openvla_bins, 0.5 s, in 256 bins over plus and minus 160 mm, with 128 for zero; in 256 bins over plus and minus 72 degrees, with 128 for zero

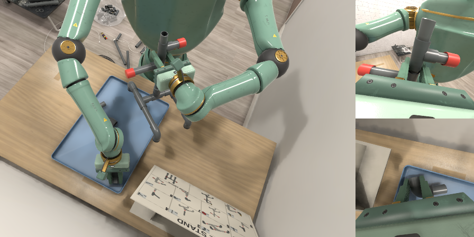R -232 229 849, -7 79 62, -99 0 -11, 26. L -55 -197 696, -47 -76 44, 88 -34 34, 25. Base. Camera 921, 12 -36 -92

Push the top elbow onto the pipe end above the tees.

134 107 75 128 118 121 1 130 170 99 146 121 87 1 128 128 128
